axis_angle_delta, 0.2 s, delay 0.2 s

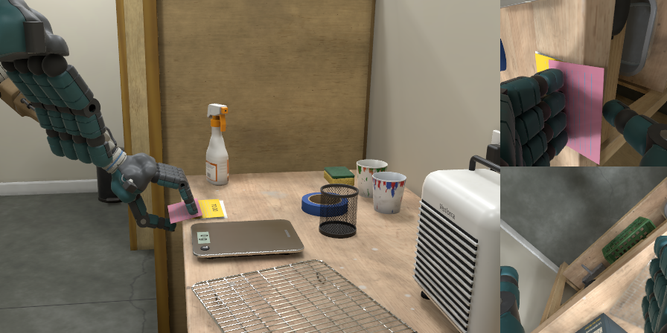R 609 36 301, 0 0 -100, 0 100 0, 156, tips 0 -96 181, 43 93 184, 14 93 184, -14 93 184, -43 93 184. L 310 599 4, 48 54 -69, -45 -52 -73, 45, tips 0 37 180, 43 -33 184, 14 -33 184, -14 -33 184, -43 -33 184. Camera 1202 -290 463, -58 77 -27, 80 60 0

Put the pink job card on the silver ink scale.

right position: 0.0 0.0 0.0; rotation: 0.61 -0.78 0.16 0.1
left position: 0.2 0.2 0.4; rotation: 0.39 -0.92 0.05 0.6; gripper: 3.0; thumb: 0.0 -0.8 0.0; index: 0.0 0.8 0.0; middle: 0.0 0.8 0.0; ring: 0.0 0.8 0.0; little: 0.0 0.8 0.0
